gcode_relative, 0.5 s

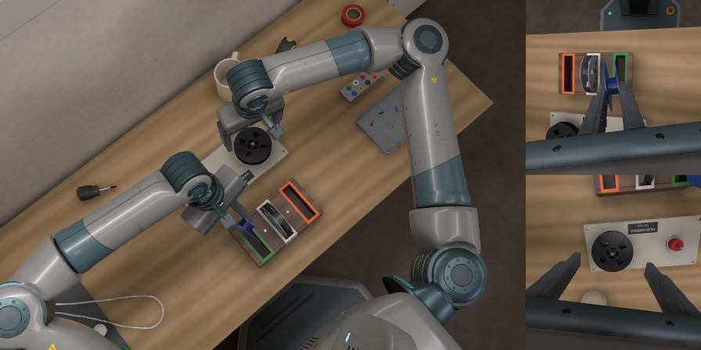R 554 -168 143, 0 0 -100, 20 98 0, 108. L 409 -24 156, -30 -19 -94, -19 97 -13, 19. Base. Camera 219 76 1265, 21 -17 -96, -63 -78 0

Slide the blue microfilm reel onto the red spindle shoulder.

T1 G91 G1 X0.1 Y0.4 Z0.0
T2 G91 G1 X33.0 Y7.1 Z-5.2 A-12.3 B-6.5 C13.9 S0.0
